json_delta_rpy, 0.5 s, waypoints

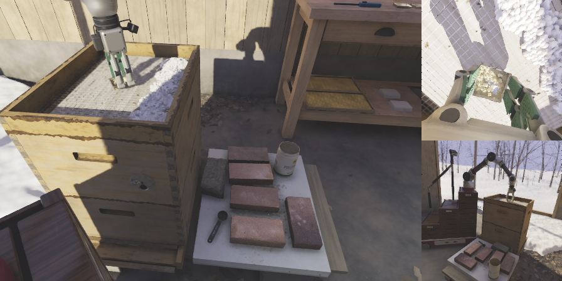R 738 -519 577, -1 -4 -100, -99 17 1, 60. Camera 21 -272 931, 58 -49 -65, -64 -77 1

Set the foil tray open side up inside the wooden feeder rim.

{"arm": {"position": {"x": -0.5, "y": 0.2, "z": -10.0}, "grip": 0.69}}
